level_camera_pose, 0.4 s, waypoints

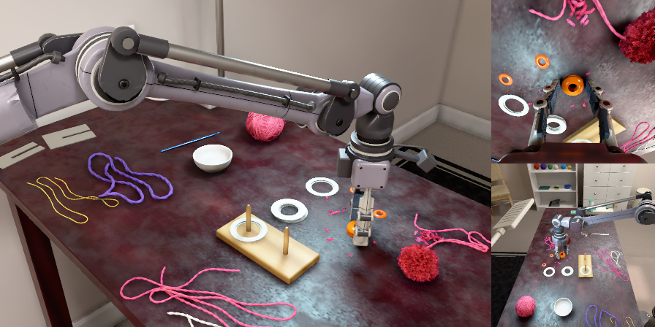R 188 551 676, 0 100 0, -9 0 -100, 48. Camera 569, 0 54 84, 100 0 0
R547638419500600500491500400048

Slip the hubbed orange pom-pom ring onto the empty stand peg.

R547637419500600500491500400031
